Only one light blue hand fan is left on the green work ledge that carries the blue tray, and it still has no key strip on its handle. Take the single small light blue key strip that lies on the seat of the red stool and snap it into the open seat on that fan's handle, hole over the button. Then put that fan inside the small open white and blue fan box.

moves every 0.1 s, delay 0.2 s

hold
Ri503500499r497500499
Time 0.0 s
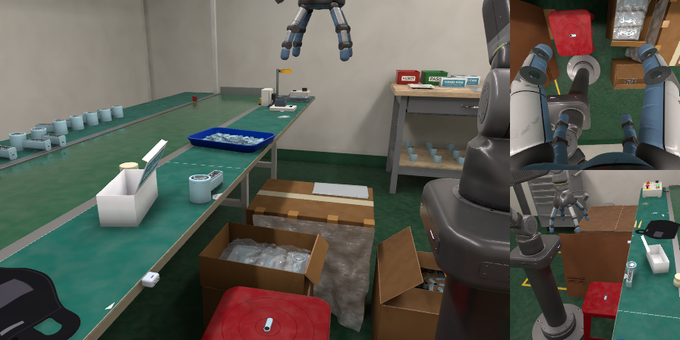C519 R536506467500600503588499548150t500414647i586500647m500586647r414500647e625464461

Ri511500495r489500495
Ri517500491r483500491
Ri520500489r480500489
hold
Ri513500491r487500491
Ri507500494r493500494
hold
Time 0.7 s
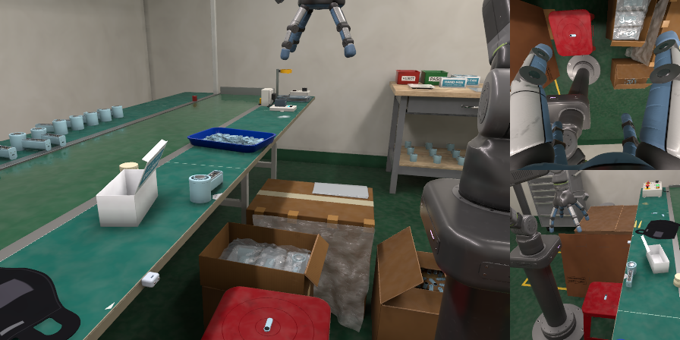C519 R536506467500600503588499547150t500414647i606500636m500586647r394500636e625464461

Ri504500496r496500496
hold
R500499500501501501500
R500497500501502501500i503500498r497500498
R500495500502503502500
R500494501503504503500i504500496r496500496
R499492501505505504500e508493490
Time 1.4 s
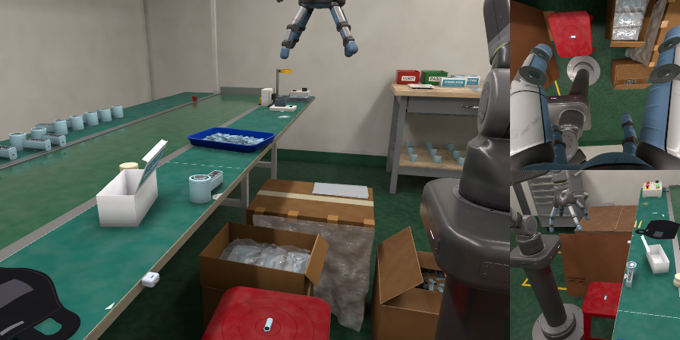C519 R536506467499600504589499546150t500414647i612500632m500586647r388500632e625464461

R499491500505507505500i502500498r498500498e509491486
R498489500506508506500e510490484
R498488500507509507500e511490483
R497487500508510508500e511489481
R497486499509511508500e511488478
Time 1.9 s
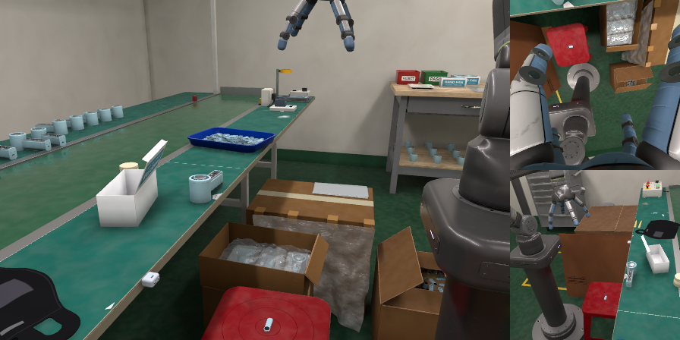C519 R535502468492599512593503537150t500414647i615500629m500586647r385500629e629461456

R496486498509511509500e510488475
R495487498510511509500e508487473
R493489497510512509500e507487471
R491490497510512509500e504487470
R490493496510512509500e502487468
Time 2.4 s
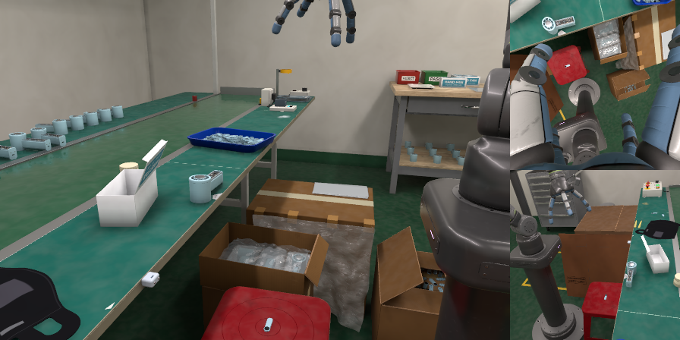C519 R533495468483594528597511522150t500414647i615500629m500586647r385500629e633456446

R488496496510512509500e500487467
R487500496510511509500e496488467
R485504496509511509500e493489467
R483508497508510509500e490489468
R482514498507510508500e485490469
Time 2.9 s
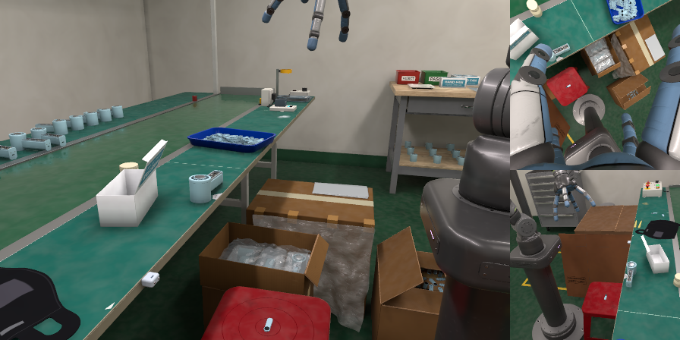C519 R528493467477586546597523506150t500414647i615500629m500586647r385500629e633450431

R481520499507509507500e482491471
R481526500506509506500e479492473
R482531501504509506500e476494477
R483537502502508506500e474495480
R485543503500508505500e472497484
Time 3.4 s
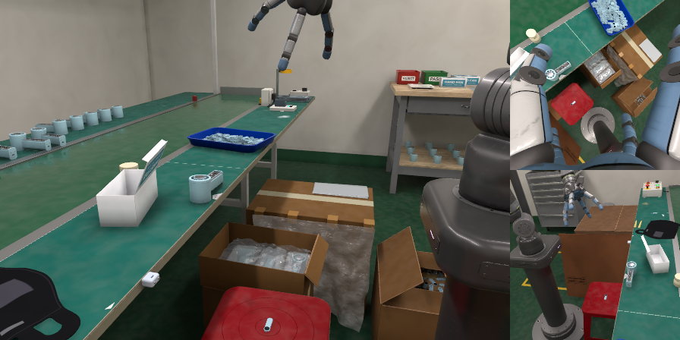C519 R519501466476577559594534494150t500414647i615500629m500586647r385500629e626446418

R487548504499507504500e470498488
R490552505497507504500e469499492
R492555505496507504500e469500496
R494558504495505502500
R494559501494501500500
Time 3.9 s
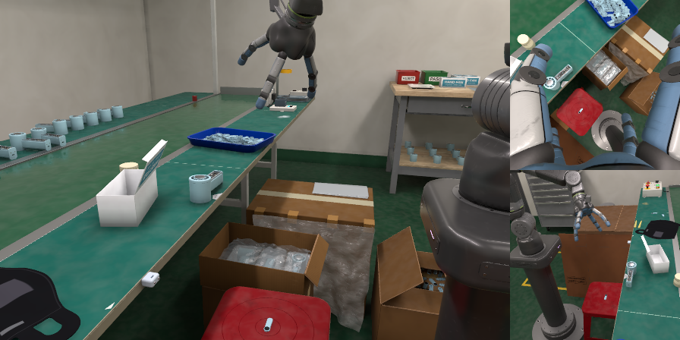C519 R513522468478576561590541482150t500414647i615500629m500586647r385500629e613444411

R495560497494498498500
R496561494493496497500e468506512
R498561491492495497500e470507517
R500561489490495497500e473508522
R502561485488495498500e475509524
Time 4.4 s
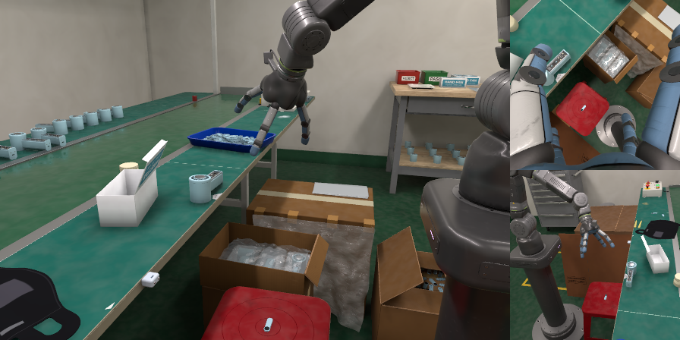C519 R511548467479581554590538479150t500414647i615500629m500586647r385500629e598445412

R503552483488496499500e480509523
R505548482488496499500e483509523
R505543481488497500500e486509523
R505538480488498501500e488509523
R505533479488498501500e491509522
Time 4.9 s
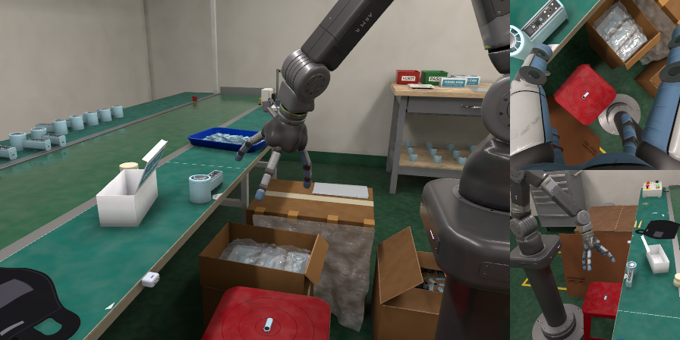C519 R512574460479590537593531479150t500414647i615500629m500586647r385500629e587449422

R504528479488498501500e493509521
R504523480489499501500e495508519
R503519482490500502500e497507518
R502515484491500502500e498506516
R501512486492500502500e499506514
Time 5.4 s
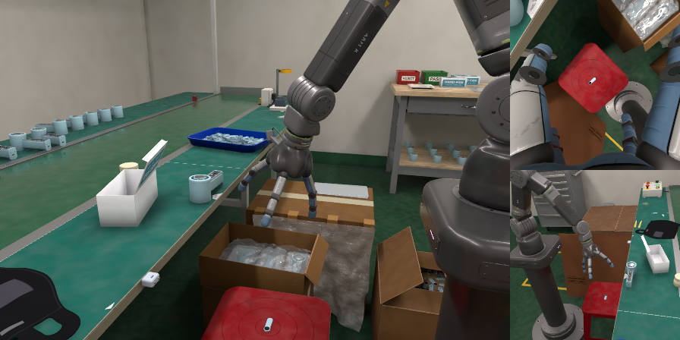C519 R514588450476595520593528476150t500414647i615500629m500586647r385500629e583454432

R501509489494499502500e499505511
R501507492496500501500
R500504494497500501500
R500502497
hold
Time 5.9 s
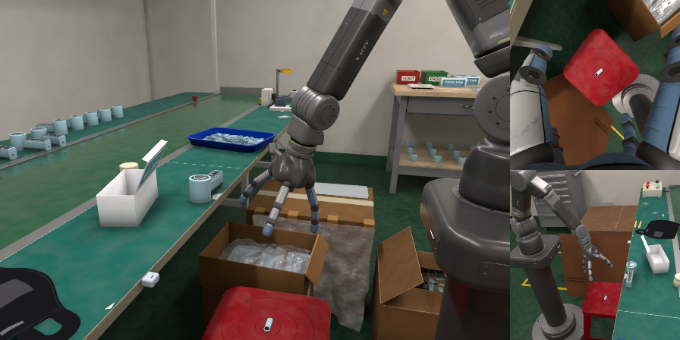C519 R514592444474596511592528473150t500414647i615500629m500586647r385500629e582456438

hold
hold
Re502501505
Re504503511
Re506505517
R500500500e508507520
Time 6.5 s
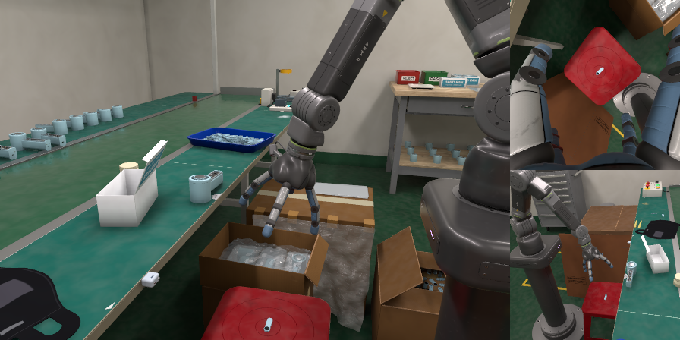C519 R515593444473596509592528473150t500414647i615500629m500586647r385500629e582457440

Re509508523
Re509510525
Re510512526
R500501500t500502500m500498500e510513526
R499505499t500508500m500492500e504513520
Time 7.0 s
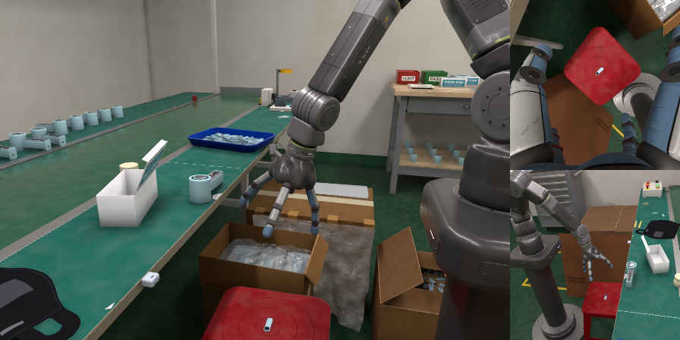C519 R515593444473596510592528473150t500414647i615500629m500586647r385500629e585460448

R499510498t500512500m500488500
R498516498t500511500m500489500
R498521498501500502500t500509500m500489500e485512506
R498526497502500505500t500506500m500489500e483515508
R499528496503500508500t500505500m500489500e486522516
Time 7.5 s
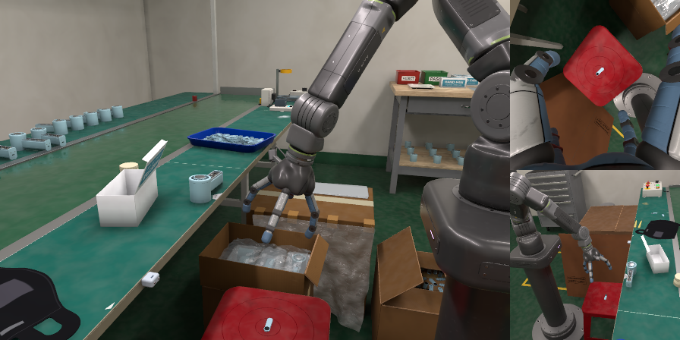C519 R514597443473596510592528472131t500426647i615500629m500573647r385500629e586465456

R499530495503499509500t500505500m500489500e489531526
R498531496502499510500t500507500m500489500
R496533495t500507500m500489500
R496534496t500508500m500489500
R495535496t500508500m500489500
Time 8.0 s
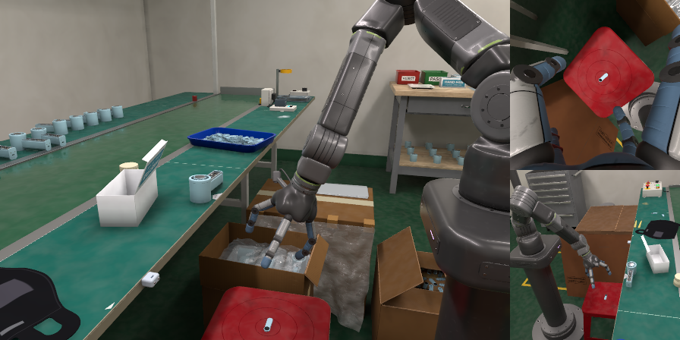C519 R513610441462592513588540475106t500436647i615500629m500558647r385500629e580476464

R497535496500500500500t500508500m500488496
R496535495499500499500t500508500m500488492
R496535495t500507500m500488489
R496535496499500497500t500511498m500488489
R496534495498500495500t500512494m500489492
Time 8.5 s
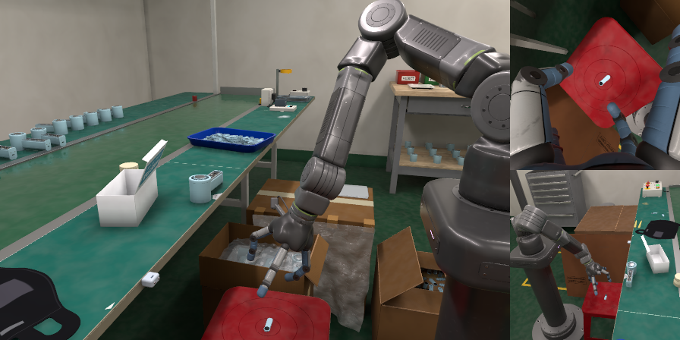C519 R511626439461591512588541474076t500448647i615500629m500540642r385500629e573494473

R496533496497500490500t500512491m500489496
R496531496496500486500t500511489m500490499e472511482
R495528497495499483500t500512491m500495500e470508478
R495525497494500482500t500510494m500495500e472510478
R494524497495500483500t500508498
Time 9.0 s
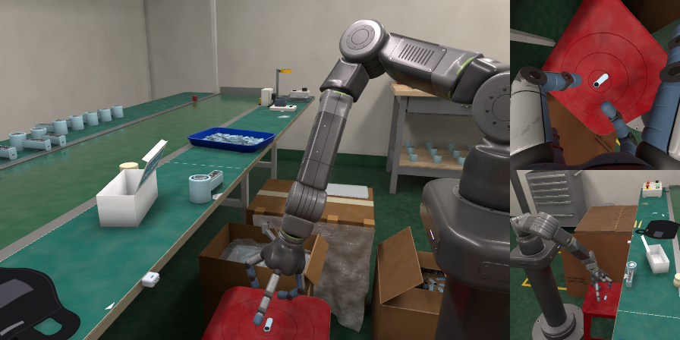C519 R510641437474596508592527473043t500465637i615500629m500524633r385500629e563505470

R496524497495500484500t500505499
R498524498496500487500t500504500
R500522499497500492500t500504500
R500519499499500496500t500503499i499500501m500497499r501500501
R500516500t500507496i496500504m500490494r504500504
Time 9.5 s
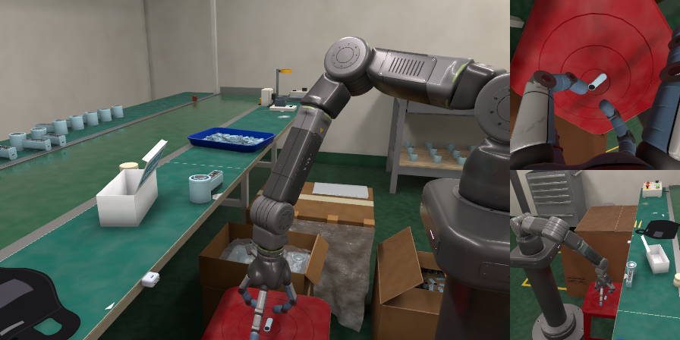C519 R508653436498600501596502472028t500476633i615500629m500521633r385500629e554514464

R500511500t500501499i500500501m500498499r500500501
R500506500t500505498i496500503m500493496r504500503
Rt500499502i501500499m500505503r499500499
R500500500i502500498r498500498
Ri503500498m500506503r497500498
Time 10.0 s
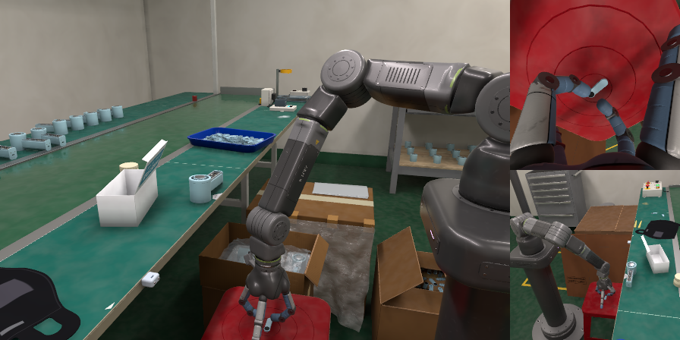C519 R508658436500600500596500472017t500481631i611500632m500514630r389500632e553520463

Ri504500496r496500496
R500501500
R500503500i502500498r498500498
R501505500
R501506500
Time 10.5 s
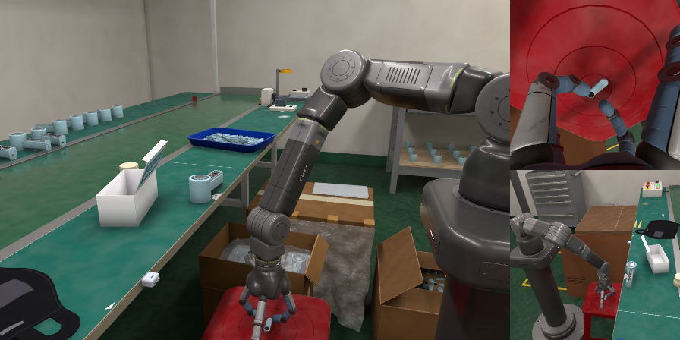C519 R508659436500600500596500472023t500480632i614500630m500520632r386500630e553520463

R501506500499499500500
R500506500
R500505500
R500505500
R500504500
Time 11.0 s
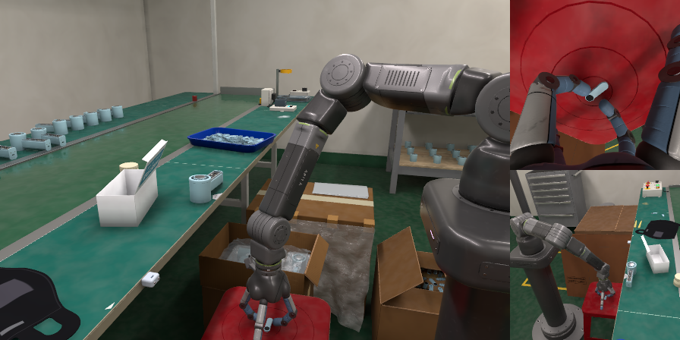C519 R509661436500600499596500473024t500480632i614500629m500520632r386500629e553523463

R500504500
R500504500
R500504500
R500504500
R500500500
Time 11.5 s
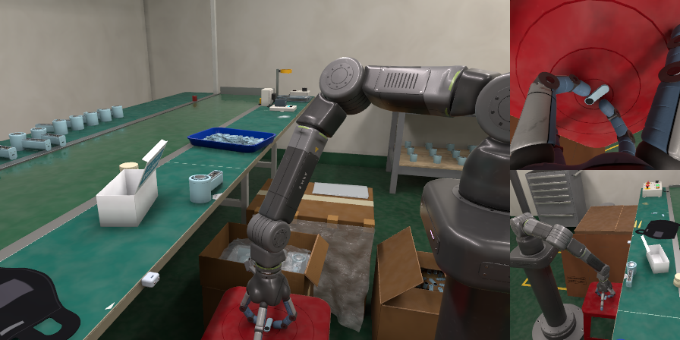C519 R509663436500600499596500473024t500480632i614500629m500520632r386500629e552525463

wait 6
Rt500504500m500495500
hold
R500501499t500504500
Rt500504500m500495500
Rt500504500m500495500
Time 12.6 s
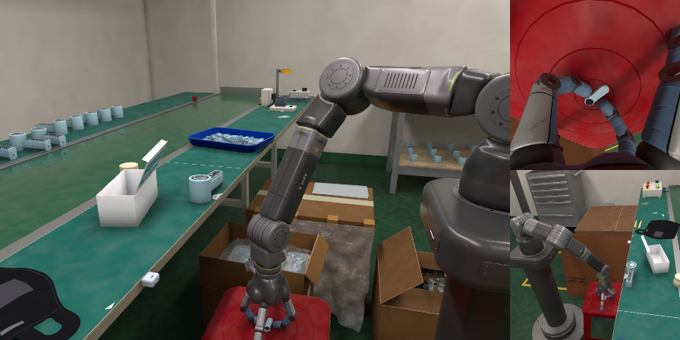C519 R509663436500600499596500473018t500483632i614500629m500517632r386500629e552524463

Rt500504501
Rt500499500m500500501
Rt500501499i498500501m500498498r502500501
Rt500502498i494500505m500495497r506500505
R500500500i494500505m500496497r506500505
R500500500i494500505m500496498r506500505
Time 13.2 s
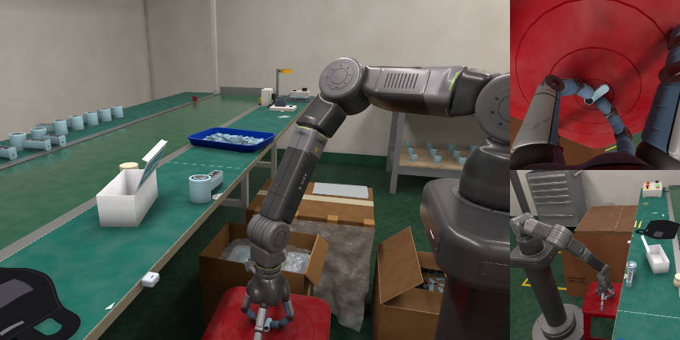C519 R509663436500600499596500473010t500486632i614500630m500513632r386500629e552524463

R500501500i494500505r506500505
Ri494500505r507500505
Ri494500505
hold
Rm500496498r507500504
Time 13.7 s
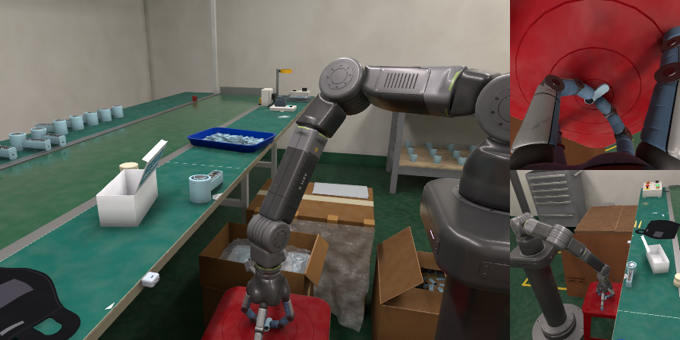C519 R509663436500600500596500473009t500487632i609500634m500512632r392500635e552524463

hold
hold
R501500501
R501496501
R500488500
R499480500t500503498r505500503
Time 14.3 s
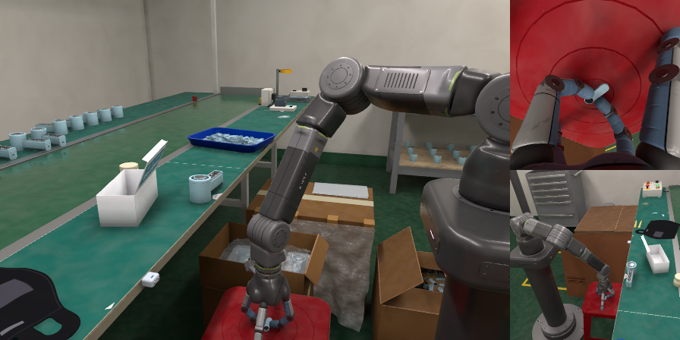C519 R509663436500600499596500473009t500487632i608500635m500512632r395500636e552524463

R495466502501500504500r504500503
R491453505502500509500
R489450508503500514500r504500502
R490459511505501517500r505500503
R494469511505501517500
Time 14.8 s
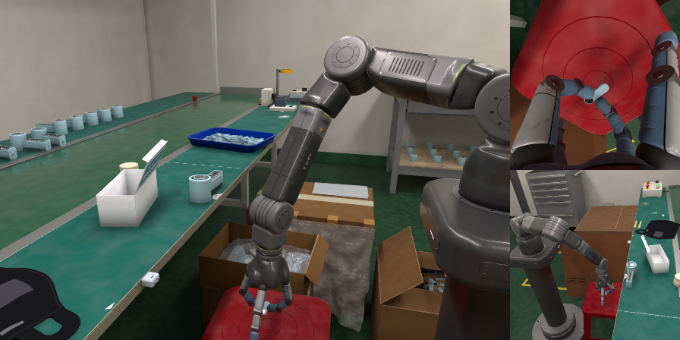C519 R506649437493600501596507473009t500487632i604500638m500512632r401500640e554513464

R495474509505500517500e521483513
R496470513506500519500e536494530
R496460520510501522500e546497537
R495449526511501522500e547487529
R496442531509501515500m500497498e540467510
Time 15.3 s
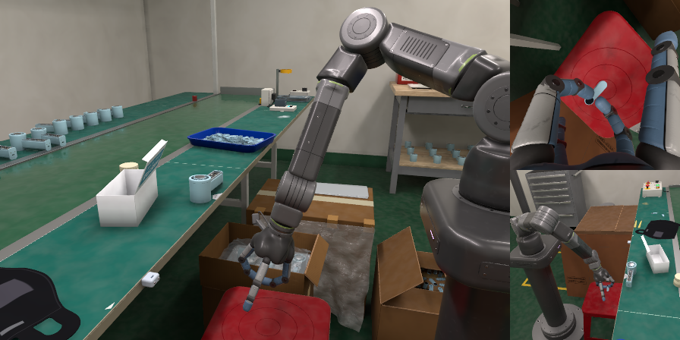C519 R503634443466594510590535474008t500487632i604500638m500512632r406500643e562499467

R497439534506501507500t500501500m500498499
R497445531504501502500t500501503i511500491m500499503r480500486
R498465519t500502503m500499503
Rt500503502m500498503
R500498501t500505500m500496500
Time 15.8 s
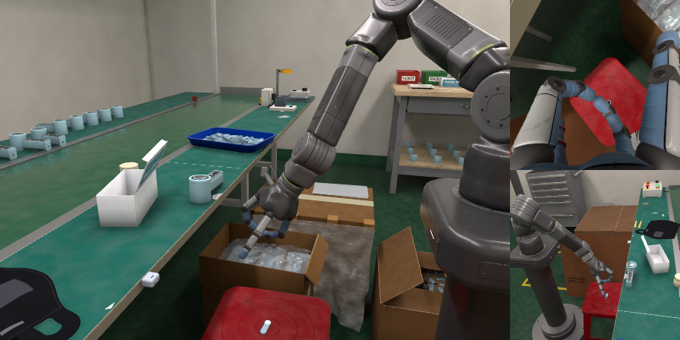C519 R501608457451585521582553478001t500490632i608500635m500508631r398500638e579484470

Rt500502499m500498499
R500502499t500502498i499500500m500497497r500500501
R502511494499500498500t500498499i499500500m500501498
R503523487497501496500t500492500i500500499m500508500r500500501
R505539479496501494500t500488501i502500499m500513501r499500499
R506550475495501494500t500489500m500512501r499500499
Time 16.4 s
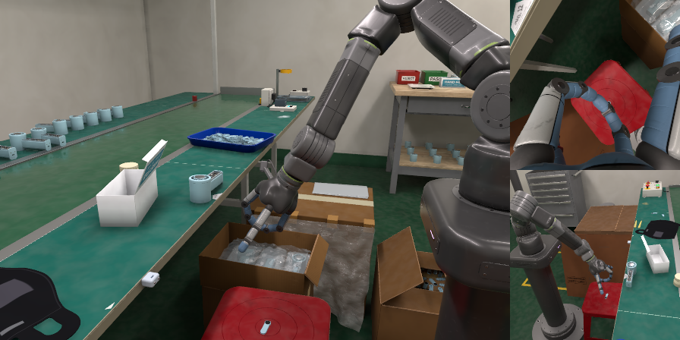C519 R501608457452585521582552478000t500493632i613500631m500506632r386500630e580481468

R508557471494501492500
R508558470493502491500m500504500
R508557469492503486500
R507555472491503481500e459531478
R504545479492502479500e463526476
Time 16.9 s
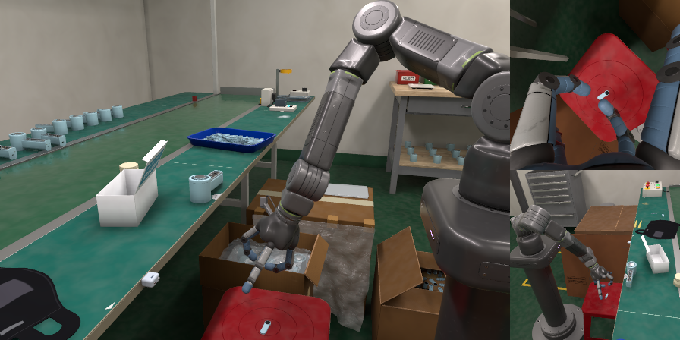C519 R504630445462591514587541472023t500480632i615500629m500519633r387500631e568497471

R501535487493501480500e476528486
R500528491493501481500e489535498
R500528493494501485500e494538503
R501529495496501490500
R502522497498500495500
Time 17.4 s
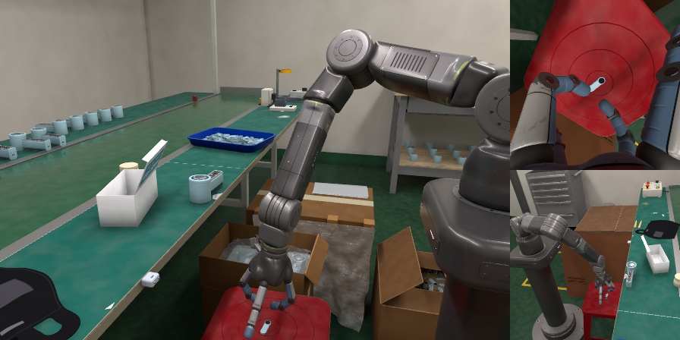C519 R507650436491599504594510466024t500480632i615500629m500520633r387500631e555512464

R501511499
hold
hold
hold
R500501500
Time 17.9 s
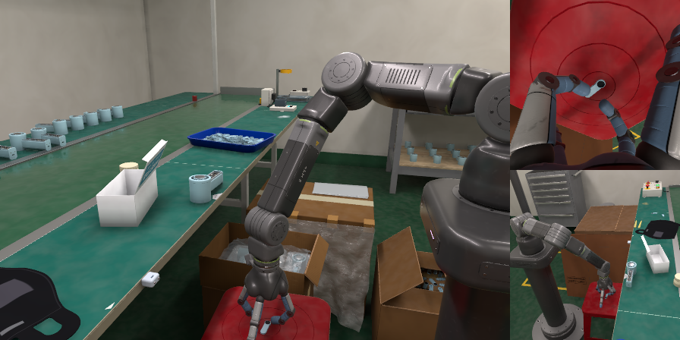C519 R507658435500600500594500466024t500480632i615500629m500520633r387500631e553522464

R500503500500501500500
R500505501
R500506501500502500500
R501506501
R500506500
R500506500
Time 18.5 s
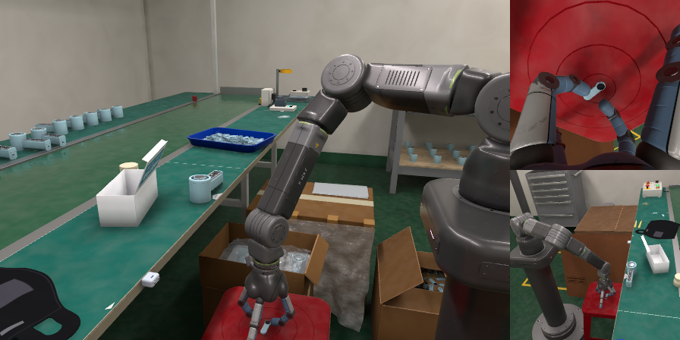C519 R508660435500600500593500464024t500480632i615500629m500520633r387500631e553523464

R500506500
R500505500
R500504500
R500504500
R500504500
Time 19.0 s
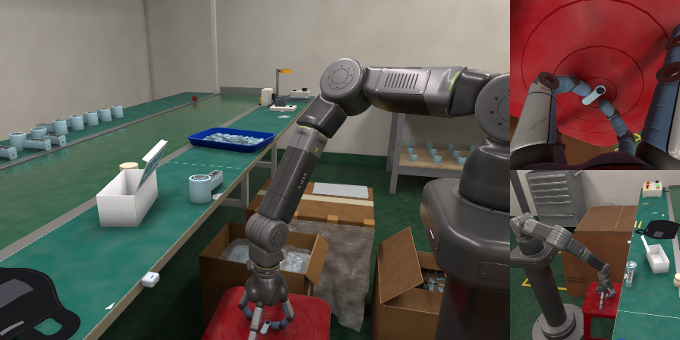C519 R508662435500600500593500464024t500480632i615500629m500520633r387500631e553525464

R500504500
R500500500
Rt500500501
hold
hold
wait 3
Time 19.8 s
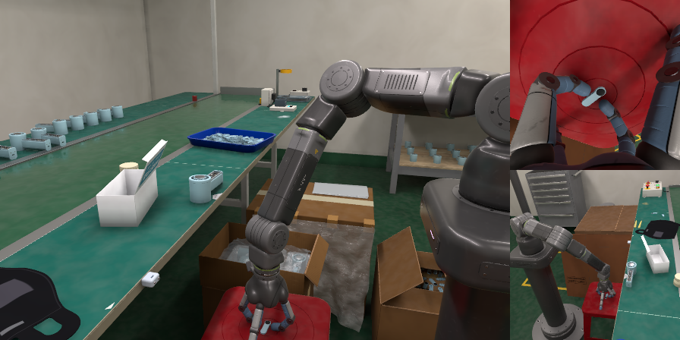C519 R508663435500600500593500464023t500480633i615500629m500520632r387500631e553526463

Rt500505500m500495500
hold
R500501500
Rt500504500m500495500
Rt500504500m500495500
Rt500504500
Rt500499500m500499500
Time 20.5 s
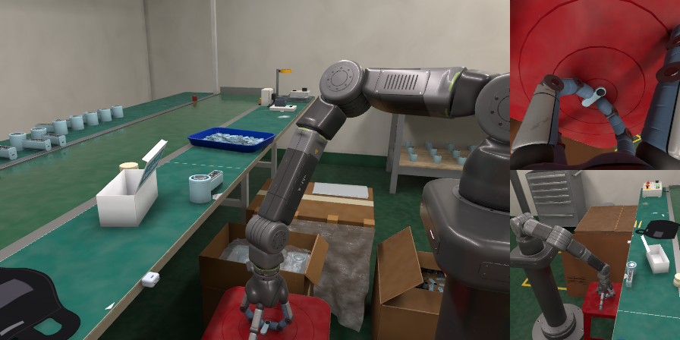C519 R508663435500600500593500464012t500486632i615500629m500514632r387500631e553526463

Rt500501498i498500502m500496497r500500499
Rt500502497i494500505m500495496r504500503
Rt500504498m500495497r506500505
Ri493500505r505500504
R500501501t500503499i494500505m500496498r504500503
Ri494500505r504500503
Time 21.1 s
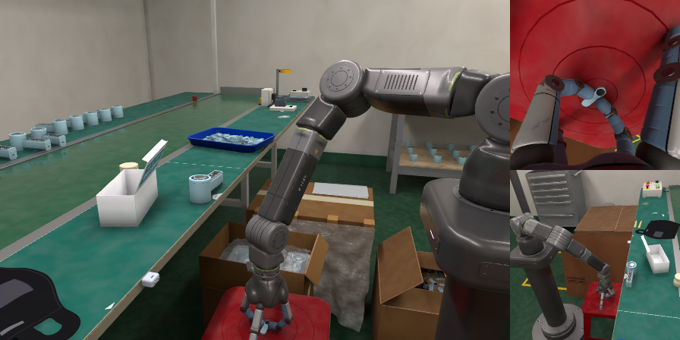C519 R508663435500600500593500464009t500487631i611500633m500512632r391500634e553526463

Ri494500505r504500503
hold
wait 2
R500499500
R500494500
R501484500
